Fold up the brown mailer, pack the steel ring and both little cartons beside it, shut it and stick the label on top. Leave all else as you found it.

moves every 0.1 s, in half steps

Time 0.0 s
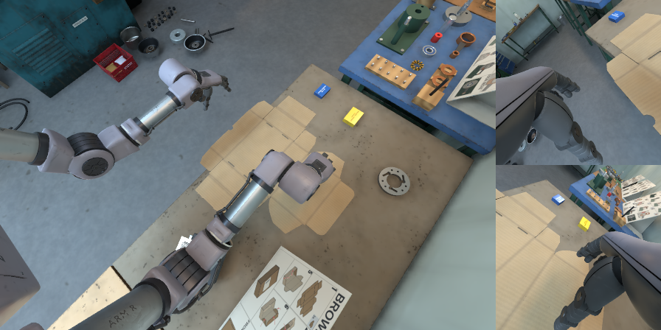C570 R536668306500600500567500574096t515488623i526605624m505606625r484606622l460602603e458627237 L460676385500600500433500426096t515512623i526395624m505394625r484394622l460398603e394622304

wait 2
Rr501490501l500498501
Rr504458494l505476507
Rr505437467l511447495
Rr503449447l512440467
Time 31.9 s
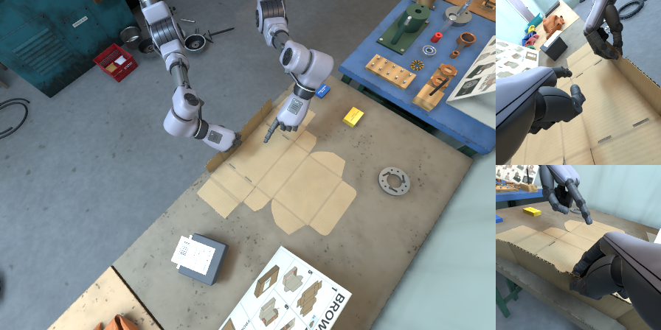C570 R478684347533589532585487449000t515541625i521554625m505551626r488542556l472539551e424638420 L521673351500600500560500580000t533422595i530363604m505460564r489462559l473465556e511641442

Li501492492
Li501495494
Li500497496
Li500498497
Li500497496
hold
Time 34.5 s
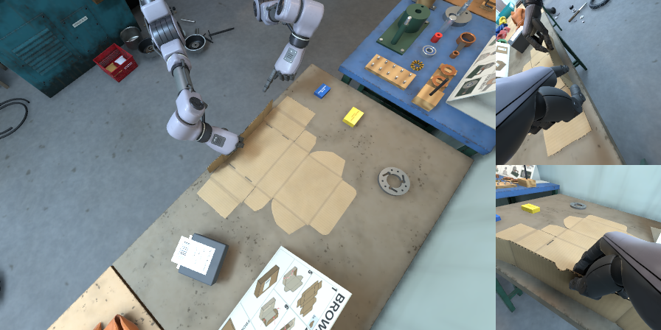C570 R480684345529588536586493449000t516542624i521555625m505552626r488542556l472539551e426633416 L524675406511599511564484575000t533422595i530356596m505460564r489462559l473465556e509659482

R497526506512500515500
hold
hold
hold
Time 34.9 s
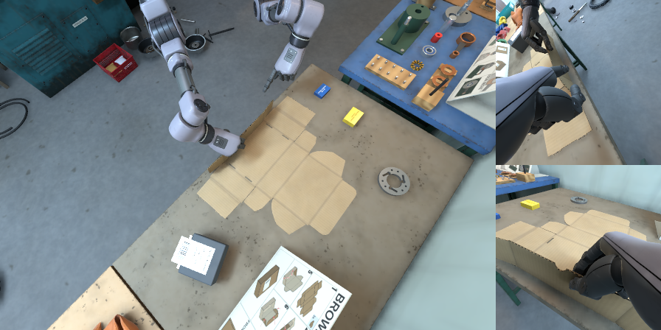C570 R481684344525588540586499449000t516542624i521555625m505552626r488542556l472539551e428629413 L524675406511599511564484575000t533422595i530356596m505460564r489462559l473465556e509659482

hold
hold
L497500504
L495502507
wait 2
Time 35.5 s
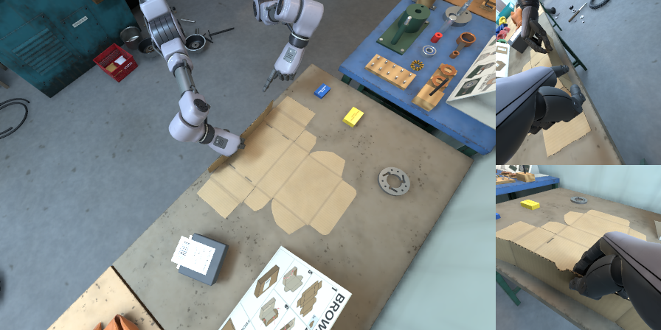C570 R481684344525588540586499449000t516542624i521555625m505552626r488542556l472539551e428630413 L524675406511599511564484575000t533422595i530356596m505460564r489462559l473465556e509659482

hold
R490524513 L498532502
R488524514503498504500 L502564500
R488522516 L504578501502500502500
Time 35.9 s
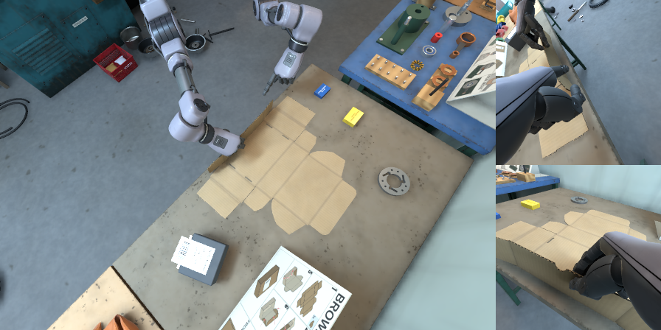C570 R481684345524588540586499449000t516542624i521555625m505552626r488542556l472539551e428630413 L524679406511599512564484575000t533422595i530356596m505460564r489462559l473465556e509659485

L509570495
L522544483
L536516467
R493522511 L543502458
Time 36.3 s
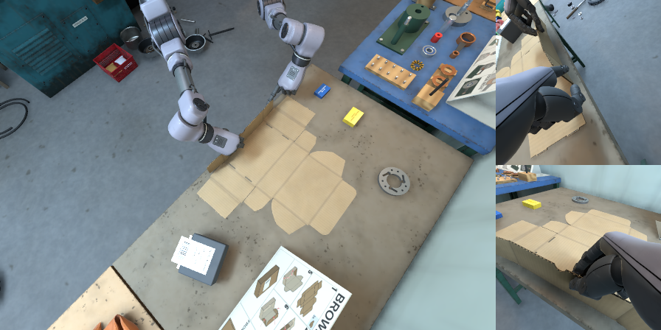C570 R480684345524588540586500450000t516542624i521554625m505552626r488542556l472539551e427630413 L529691401510599513564484575000t533422595i530356596m505460564r489462559l473465556e515659484

L539500456i500497495
L526500452i501496494
L515500446i501496494
L496500442i501496494
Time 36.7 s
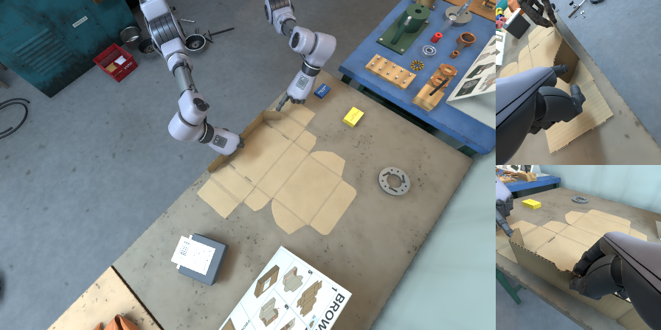C570 R480684345524588540586500450000t516542624i521554625m505552626r488542556l472539551e427630413 L536691392510599513565484575000t533422595i531355595m505460564r489462559l473465556e520656473

L480500444500496500500i501496494
L463500452i501496494
L452500460498496498500i501496493
L442502475498496498500i501496493
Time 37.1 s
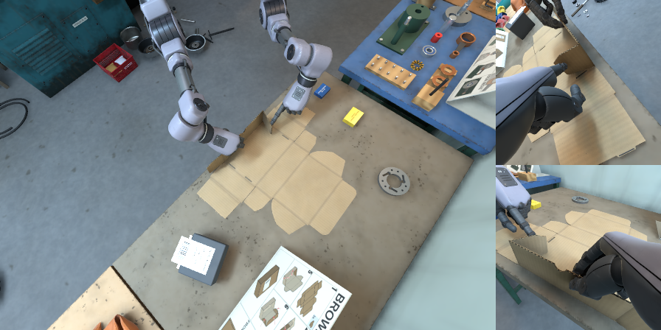C570 R480684345524588540586500450000t516542624i521554625m505552626r488542556l472539551e427630413 L530691379510599513563484576001t533422595i531352591m505460564r489462559l473465556e513653463

L438502488500498500500
L441502498500506500500i501496493
L449494499500512500500
L477458495i500497495
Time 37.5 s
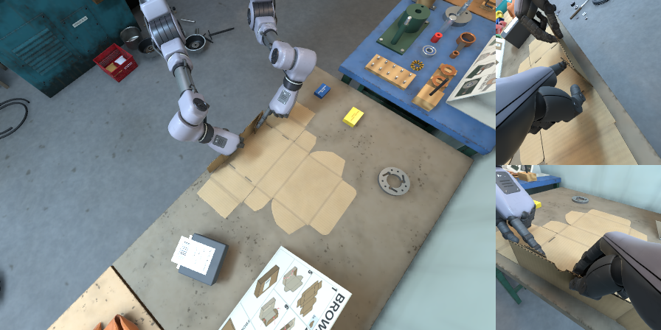C570 R480684345524588540586500450000t516542624i521554625m505552626r488542556l472539551e427630413 L519691377510599512564484575001t533422595i531350588m505460564r489462559l473465556e502652460

L511424488i500499499
L547432490500500500500i500501501
L574462496i499505508
L594486506i499507510
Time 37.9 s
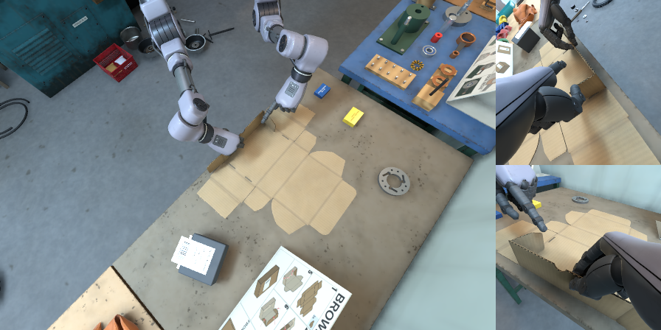C570 R480684345524588540586500450000t516542624i521554625m505552626r488542556l472539551e427630413 L524678374511599512566484574001t533422595i531350588m505460564r489462559l473465556e511650455

L602496507
L608500508
L606500508
L604502508
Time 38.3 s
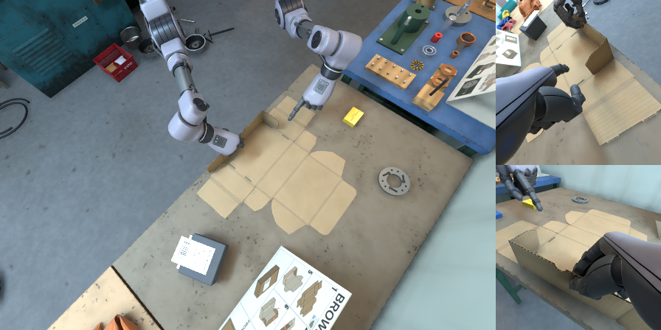C570 R480684345524588540586500450000t516542624i521554625m505552626r488542556l472539551e427630413 L550677375510599512566484574000t533422595i530356597m505460564r489462559l473465556e532646456

R493518511 L600506507
R493498509 L587524500
R495474509 L570546497
R498452502 L562558494
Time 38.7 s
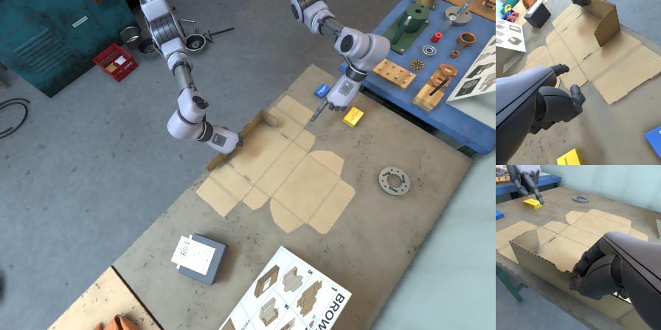C570 R479682346523588541586501449000t515542624i521554625m505552626r488542556l472539551e428631414 L568682376510599512566484573000t533422595i530356597m505460564r489462559l473465556e545640455

R504442497 L559560490
R505442495 L530566486
R502446498 L498572484
R498466498 L470552474
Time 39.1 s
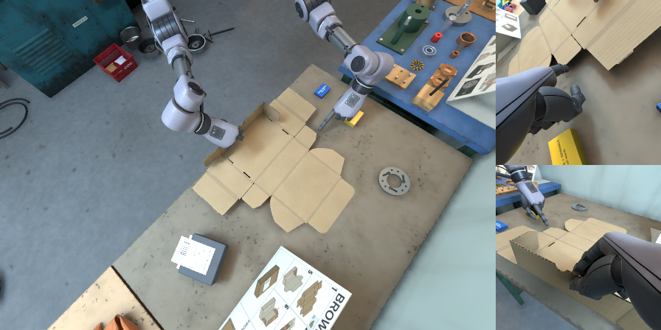C570 R480670346523588541586501449000t515542624i521554625m505552626r488542556l472539551e429631415 L576696373510599512566484574000t533422595i530356597m505460564r489462559l473465556e546635449

L458520461
L456502455
R500504500 L460500459
R500524502 L474498475i500500499
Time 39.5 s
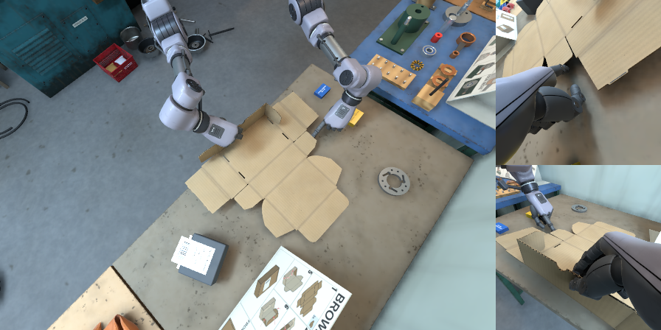C570 R480669346523588541586501449000t516541624i521555625m505550625r488542556l472539551e429630414 L568698365510599512566484574000t533422595i530357598m505460564r489462559l473465556e540632441

R500546502 L491498491i500498497
R499558504i498479490m500482488r500501499l500501499 L500498500i500497495
R499558504 L500496500i501496494
R498556502 L498496500i501496495
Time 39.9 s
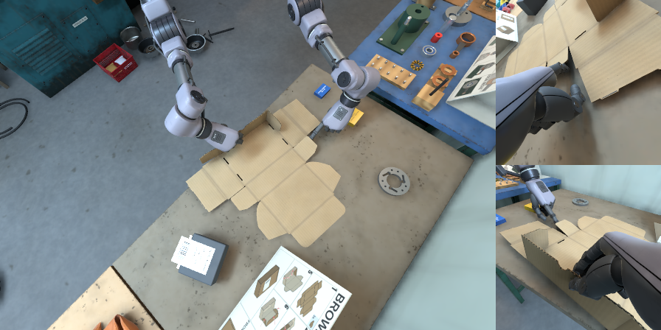C570 R479680346523588542586502449000t516541624i521555625m505550625r488543555l472540551e428631414 L567697363510599512566484574000t533422595i530357596m505460564r489462559l473465556e539632441

R498552502 L498496500i500498498
R498532502 Li500503504
Li499504506
R499520504 Li499504506
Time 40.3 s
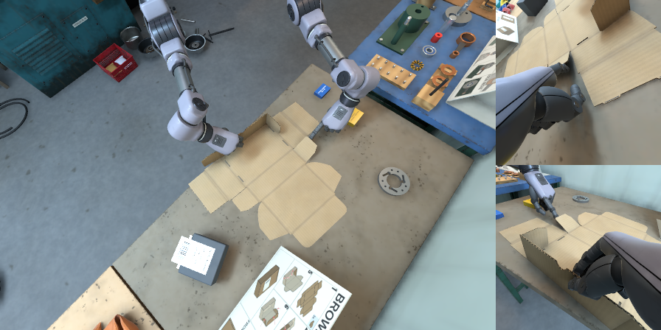C570 R479684346524588541586500450000t517541625i521554625m505550625r488543555l472540550e427630414 L566697363510599512566484574000t533422595i530358598m505460564r489462559l473465556e539632441

Li499504505
Li500501502
Li500497496
L504498499i501495494
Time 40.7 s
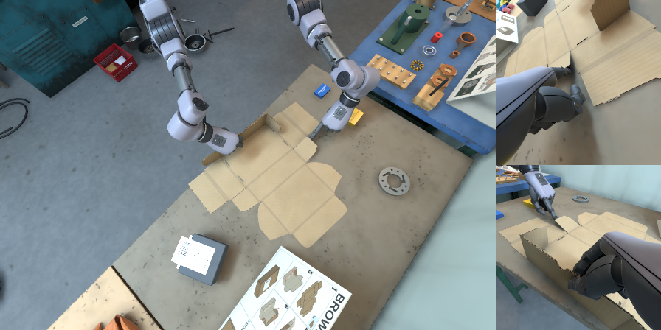C570 R479684346524588541586500450000t517541625i521554625m505549625r488543555l472540550e427630414 L566697363510599512566484574000t533422595i530360602m505460564r489462559l473465556e539632441

L506498497i501495494
hold
Li501495494
Li501495494
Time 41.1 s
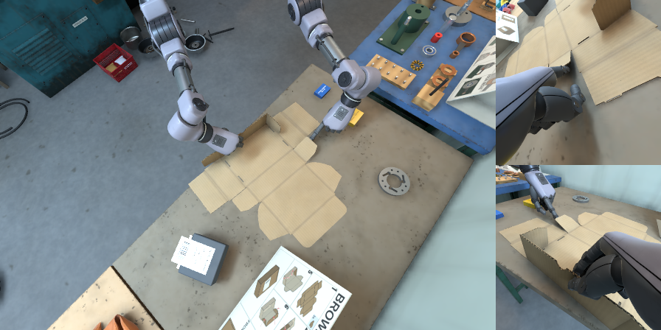C570 R479684346524588541586500450000t517541625i521554625m505549625r488543555l472540550e427630413 L567697363510599512566484574000t533422595i530357597m505460564r489462559l473465556e539631440

Li501496494
Li501496494
Li501496494
L499496496
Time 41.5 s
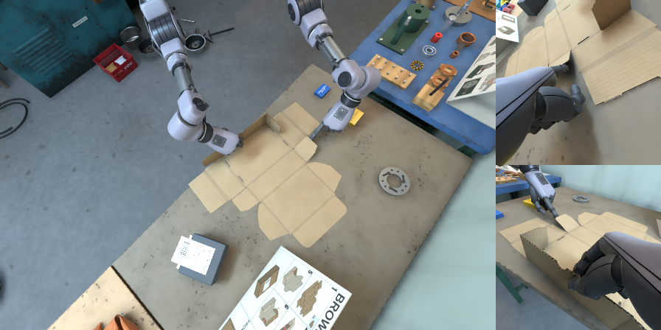C570 R479684346524588541586500450000t517541625i521554625m505549625r488543555l472540550e427630413 L567697363511599512566484574000t533422595i531354594m505460564r489462559l473465556e539631440

R497520506500504502500 L495482478i501496493
R497518506500506502500 L488466459i501496493
R497518506500508502500 L479462452498498500500
R497518506502508502500 L470468458500494500500
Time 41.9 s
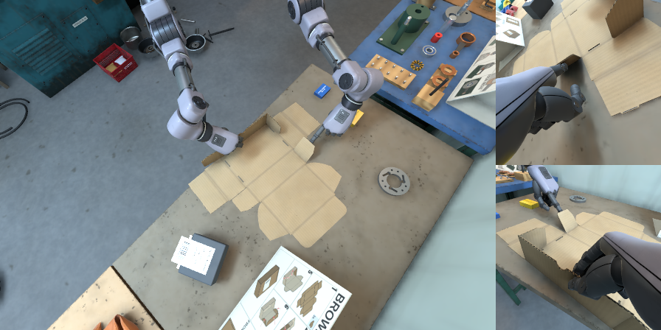C570 R479684346526588540584500446000t517541624i521554625m505550625r488543555l472540550e427633416 L565691356510599512565484574001t533422595i531353592m505460564r489462559l473465556e538625434

R497518508502508502500 L459476467500492500500i501496493
R497518508502508502500 L450486470500488500500
R495518509500508502500 L444502475500486500500
R495518509500508502500 L446512475500486500500i501496493
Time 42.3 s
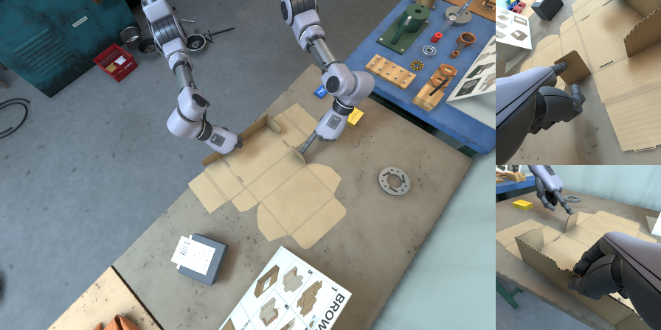C570 R479684346528588539581500442000t517541624i521554625m505550625r488543555l472540550e427635418 L556688349510599513560484578001t533422595i531351590m505460564r489462559l473465556e531624431

R495516509502508502500 L449526479500482500500
R495516509503508504500 L450536485500478500500i500497495
R495516509503508504500 L455546494500476500500i500500499
R495516509500506502500 L465538497500480500500i500502504
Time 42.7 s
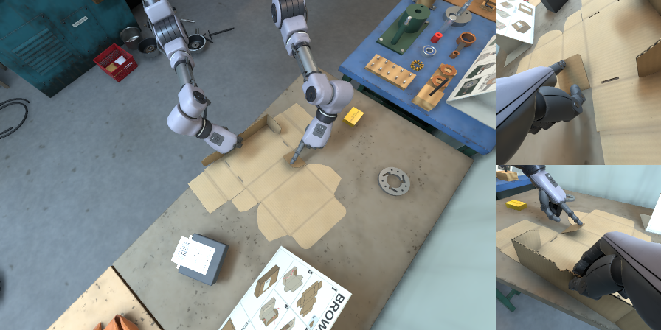C570 R479684346530588537578500437000t516542624i521554625m505551625r488543555l472540550e427637420 L544695345507599514546484587002t533422595i531349586m505460564r489462559l473465556e524627430

R495516509500504502500 L489494493500502500500i499505508
Rm500480487 L515450492498524498500i499506508
L536438501498530498500i499507509
L550446524500528500500i499506507
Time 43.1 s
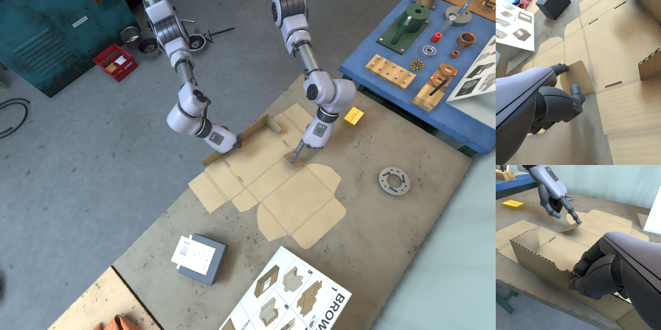C570 R479684346530588536577500436000t516542624i521554625m505551625r488543555l472540550e427637421 L546688343509599512555485582000t533422595i530356596m505460564r489462559l473465556e525624428

L561462550502522502500i500503503
L571474565502518502500i500500499
L577478574502516500500i500498497
L574478573502516500500
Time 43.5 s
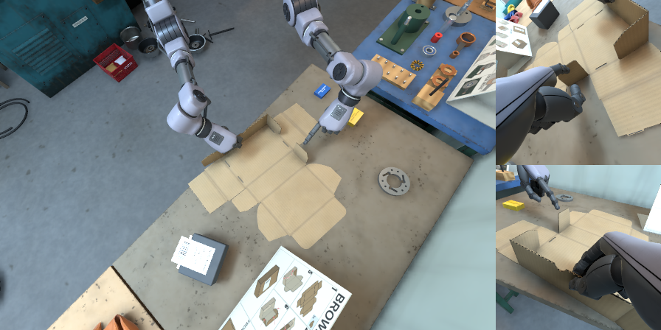C570 R479684346530588536577500436000t516542624i521554625m505551625r488543555l472540550e427637421 L559681353510599511565485574000t533422595i530359599m505460564r489462559l473465556e536629436

L577478574502516502500
R497512508 L573482575502514502500
R497496508 L548498584
R497480506 L520518590
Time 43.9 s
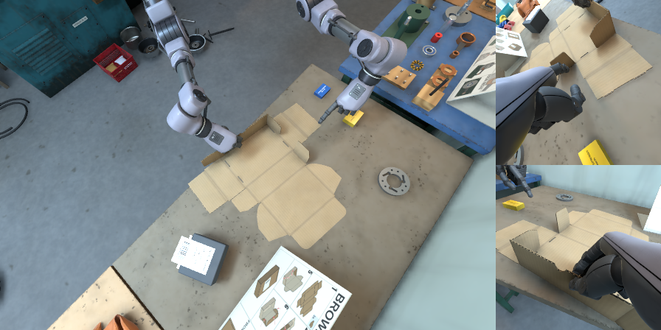C570 R479684346530588536577501436000t516542624i521554625m505551625r488543555l472540550e428638422 L575677372512599510573484566000t533422595i530357597m505460564r489462559l473465556e548633449

R498464502 L511526593
R501454496 L512526591500500500500
R503454496 L514526587
R502458500 L509534580
